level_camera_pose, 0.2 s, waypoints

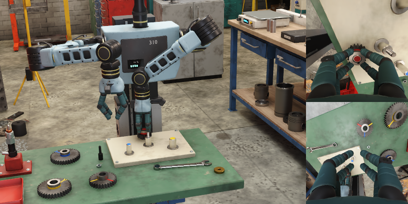R -157 571 1477, 0 100 0, -100 0 5, 14, tips 19 -15 131, 19 15 131, -19 15 131, -19 -15 131. L -64 737 1727, 0 100 0, -6 0 -100, 13, tips 19 15 129, 19 -15 130, -19 -15 130, -19 16 130. Base. Camera 796, -1 34 94, 100 4 0
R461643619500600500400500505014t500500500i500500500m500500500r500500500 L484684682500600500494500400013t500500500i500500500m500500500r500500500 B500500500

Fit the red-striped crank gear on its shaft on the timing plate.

Rm500501500 L484685682500600500493500400000t499489496i500519491m500520491r500479490
